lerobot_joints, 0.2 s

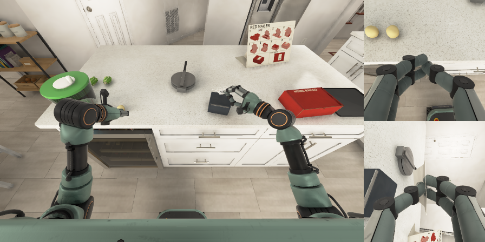R joints 6 30 114 68 -42 -31, 608 -213 210, 80 57 -17, 14 10 98, 0, tips 0 -5 144, 12 7 146, -12 7 146. L joints 11 18 135 18 -102 101, 518 262 172, 66 -5 -75, -7 -100 1, 0, tips 0 4 145, 12 -4 146, -12 -4 146. Torso joints 773. Base. Head 0 52. Camera 130 -1 613, 61 0 -79, 0 -100 0
{"right_j1.pos": 5.6, "right_j2.pos": 29.9, "right_j3.pos": 114.2, "right_j4.pos": 67.6, "right_j5.pos": -42.3, "right_j6.pos": -30.8, "right_grip.pos": 0, "right_thumb_x.pos": 0.0, "right_thumb_y.pos": -5.0, "right_thumb_z.pos": 144.1, "right_index_x.pos": 11.5, "right_index_y.pos": 7.0, "right_index_z.pos": 145.8, "right_middle_x.pos": -11.5, "right_middle_y.pos": 6.6, "right_middle_z.pos": 146.1, "left_j1.pos": 10.5, "left_j2.pos": 18.0, "left_j3.pos": 135.2, "left_j4.pos": 18.5, "left_j5.pos": -101.6, "left_j6.pos": 101.0, "left_grip.pos": 0, "left_thumb_x.pos": 0.0, "left_thumb_y.pos": 4.4, "left_thumb_z.pos": 144.6, "left_index_x.pos": 11.5, "left_index_y.pos": -3.5, "left_index_z.pos": 146.2, "left_middle_x.pos": -11.5, "left_middle_y.pos": -3.8, "left_middle_z.pos": 146.1, "t1.pos": 772.8, "forward.pos": 0.0, "left.pos": 0.0, "turn_left.pos": 0.0, "pan.pos": -0.1, "tilt.pos": 51.9}

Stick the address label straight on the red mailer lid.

{"right_j1.pos": 5.5, "right_j2.pos": 29.8, "right_j3.pos": 114.4, "right_j4.pos": 67.6, "right_j5.pos": -42.2, "right_j6.pos": -30.8, "right_grip.pos": 0, "right_thumb_x.pos": 0.0, "right_thumb_y.pos": 10.1, "right_thumb_z.pos": 136.0, "right_index_x.pos": 11.5, "right_index_y.pos": -7.8, "right_index_z.pos": 138.0, "right_middle_x.pos": -11.5, "right_middle_y.pos": -9.3, "right_middle_z.pos": 138.2, "left_j1.pos": 10.5, "left_j2.pos": 18.0, "left_j3.pos": 135.3, "left_j4.pos": 18.4, "left_j5.pos": -101.6, "left_j6.pos": 101.0, "left_grip.pos": 0, "left_thumb_x.pos": 0.0, "left_thumb_y.pos": 2.5, "left_thumb_z.pos": 144.3, "left_index_x.pos": 11.5, "left_index_y.pos": -2.5, "left_index_z.pos": 145.3, "left_middle_x.pos": -11.5, "left_middle_y.pos": -2.9, "left_middle_z.pos": 146.0, "t1.pos": 772.8, "forward.pos": -0.1, "left.pos": 0.0, "turn_left.pos": 0.0, "pan.pos": -0.1, "tilt.pos": 51.9}
